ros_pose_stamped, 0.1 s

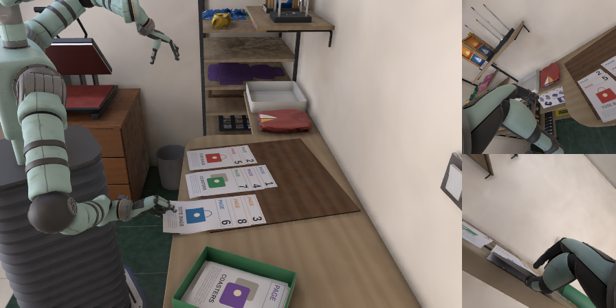R 267 -379 26, 74 -31 -59, 44 -44 78, 9, tips 13 22 104, 13 53 106, 5 37 63. L 466 39 365, 0 0 -100, -100 0 0, 81, tips 13 10 103, 18 -89 104, 3 -90 105. Base. Camera -56 -1208 722, 47 73 -49, 84 -54 0
right_pose: {position: {x: 0.2665, y: -0.3787, z: 0.0263}, orientation: {x: 0.797, y: 0.402, z: 0.291, w: 0.344}}
right_gripper: {position: 0.0095}
right_thumb: {thumb_x: 0.0128, thumb_y: 0.0225, thumb_z: 0.1045}
right_index: {index_x: 0.0131, index_y: 0.0525, index_z: 0.1058}
right_middle: {middle_x: 0.0052, middle_y: 0.0366, middle_z: 0.0625}
left_pose: {position: {x: 0.4656, y: 0.0388, z: 0.3653}, orientation: {x: -0.707, y: 0.707, z: -0.001, w: 0.001}}
left_gripper: {position: 0.0806}
left_thumb: {thumb_x: 0.0127, thumb_y: 0.0103, thumb_z: 0.1033}
left_index: {index_x: 0.0178, index_y: -0.0890, index_z: 0.1043}
left_middle: {middle_x: 0.0034, middle_y: -0.0895, middle_z: 0.1052}
base: {forward: 0.0000, left: 0.0000, turn_left: 0.000}

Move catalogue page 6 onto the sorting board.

right_pose: {position: {x: 0.2649, y: -0.3778, z: 0.0336}, orientation: {x: 0.796, y: 0.400, z: 0.296, w: 0.346}}
right_gripper: {position: 0.0031}
right_thumb: {thumb_x: 0.0128, thumb_y: 0.0265, thumb_z: 0.1045}
right_index: {index_x: 0.0136, index_y: 0.0460, index_z: 0.1058}
right_middle: {middle_x: 0.0052, middle_y: 0.0366, middle_z: 0.0627}
left_pose: {position: {x: 0.4659, y: 0.0388, z: 0.3651}, orientation: {x: -0.707, y: 0.707, z: -0.001, w: 0.001}}
base: {forward: -0.0001, left: 0.0000, turn_left: 0.000}
